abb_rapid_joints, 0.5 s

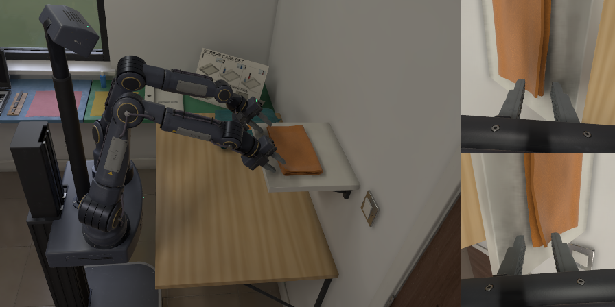R joints -65 45 -75 86 44 30 63, 638 -111 1236, 77 6 -64, 64 5 77, 34. L joints -62 40 -66 86 29 27 74, 638 106 1236, 76 -7 -64, -64 6 -77, 34. Torso joints 593. Base. Camera 255 -1131 2172, 16 75 -64, 99 -14 9
T_ROB_R: MoveAbsJ [-64.9,45.2,-75.2,86.4,44.4,30.5,63.4], vmax, fine, tool0;
T_ROB_R: g_MoveTo 33.9;
T_ROB_L: MoveAbsJ [-61.8,39.7,-65.6,86.1,28.5,26.8,73.9], vmax, fine, tool0;
T_ROB_L: g_MoveTo 33.7;
Set_torso [592.7];
Set_base [0.0,0.0,0.0];

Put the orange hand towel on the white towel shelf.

T_ROB_R: MoveAbsJ [-68.7,44.3,-79.1,86.1,42.0,33.7,65.8], vmax, fine, tool0;
T_ROB_L: MoveAbsJ [-66.0,38.2,-69.5,86.0,26.5,30.0,75.8], vmax, fine, tool0;
Set_base [0.2,-0.2,0.0];
